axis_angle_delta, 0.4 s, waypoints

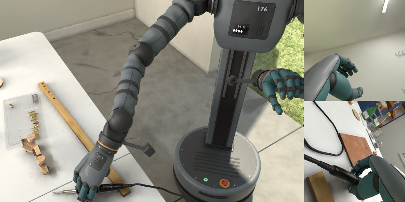R 646 -370 17, 6 -29 -96, 98 -17 11, 18, tips 14 31 124, 24 64 125, 6 65 125, -10 41 64, -22 40 59. L 436 81 254, 98 19 -9, -9 1 -100, 39, tips 15 -20 124, 21 -74 126, 4 -74 125, -12 -74 121, -28 -76 109. Camera 1064 -104 771, -73 -17 -67, -22 98 0

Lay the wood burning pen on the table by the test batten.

right position: 0.0 0.0 -0.1; rotation: -0.12 0.94 -0.33 0.1; gripper: 3.0; thumb: 0.1 -1.0 0.1; index: 0.0 0.2 0.0; middle: 0.0 0.3 -0.1; ring: 0.0 0.0 0.2; little: 0.1 0.0 0.0
left position: 0.0 0.0 0.0; thumb: 0.0 0.0 0.0; middle: 0.0 0.0 0.0; ring: 0.0 0.1 0.0; little: 0.0 0.0 0.0
